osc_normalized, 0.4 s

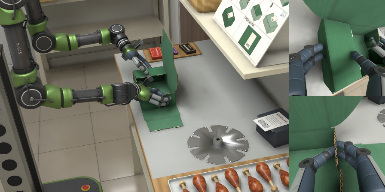R 579 -101 42, 88 -3 -48, -3 -100 0, 0, tips 0 -8 143, 12 6 147, -12 6 145. L 537 104 76, 56 -45 -70, -26 -89 37, 61, tips 0 41 145, 12 -38 147, -12 -38 147. Base. Camera 289 -1529 996, 11 84 -54, 98 -18 -7

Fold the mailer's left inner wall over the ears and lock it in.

[0.000, 0.000, 0.000, 0.000, 0.000, 0.000, 1.00, 0.000, 0.000, 0.000, 0.000, 0.000, 0.000, 0.000, 0.000, 0.000, -0.018, -0.004, -0.033, 0.128, -0.075, 0.060, 0.39, 0.000, -0.068, -0.001, 0.000, 0.079, -0.001, 0.000, 0.079, 0.000, 0.000, 0.000, 0.000]
